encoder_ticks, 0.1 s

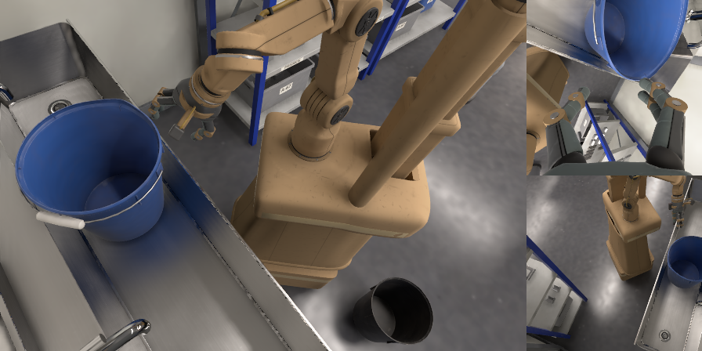R joints -44 1 95 -50 82 40, 347 147 1050, 49 -12 -86, 84 -19 50, 64, tips 0 -40 122, 10 38 123, -10 39 123. Torso joints 370. Camera 200 517 1528, -4 -51 -86, -99 -10 10
1546,2059,3128,1475,2979,2500,64,0,-40,122,10,38,123,-10,39,123,370

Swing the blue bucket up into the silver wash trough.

1548,2060,3125,1476,2980,2497,64,0,-40,122,10,39,123,-10,38,123,370
